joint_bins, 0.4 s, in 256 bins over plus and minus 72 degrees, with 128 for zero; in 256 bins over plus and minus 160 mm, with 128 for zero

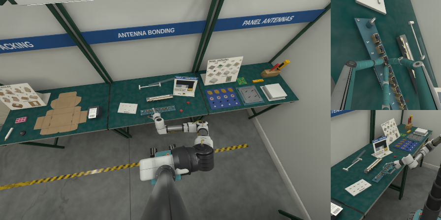R joints 37 28 -89 109 -11 -72 142, 545 39 51, 73 17 -66, 52 -77 37, 15, tips 0 -14 199, 12 7 199, -12 7 199. Torso joints 458. Base. Camera 37 -15 1161, 41 -6 -91, -16 -99 0

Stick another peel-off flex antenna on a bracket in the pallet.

133 128 128 124 131 133 126 22 128 128 128 128 128 128 128 128 128 128 128 128 128
